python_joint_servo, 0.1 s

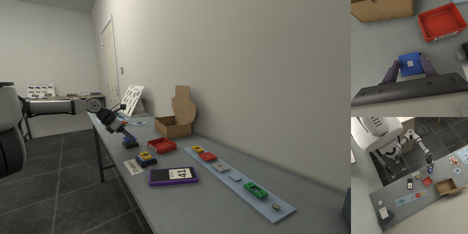R joints -109 94 92 116 85 47 4, 656 319 53, 63 -11 -77, -17 -99 0, 55. Torso joints 591. Camera 318 -381 328, 66 71 -24, 73 -69 -2
arm.servo_j([-1.907, 1.643, 1.607, 2.028, 1.477, 0.813, 0.075])
arm.gripper.move(0.055)
torso.move(0.591)

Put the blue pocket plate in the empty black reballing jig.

arm.servo_j([-1.904, 1.631, 1.628, 2.026, 1.498, 0.800, 0.073])
arm.gripper.move(0.053)
